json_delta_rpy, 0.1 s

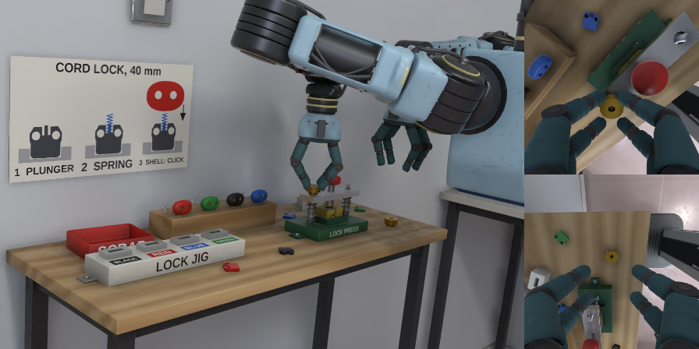R 332 -77 142, 0 0 -100, -100 1 0, 46, tips 19 -31 131, 19 31 131, -19 31 131, -19 -31 131. L 376 144 110, 0 0 -100, -73 -69 0, 12, tips 18 14 131, 19 -14 131, -19 -14 131, -19 15 131. Base. Camera -417 1114 360, 68 -71 -19, -71 -70 9

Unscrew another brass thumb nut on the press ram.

{"left": {"position": {"x": 0.2, "y": -0.1, "z": -1.1}, "rotation": {"roll": -0.2, "pitch": 0.1, "yaw": -12.8}}}
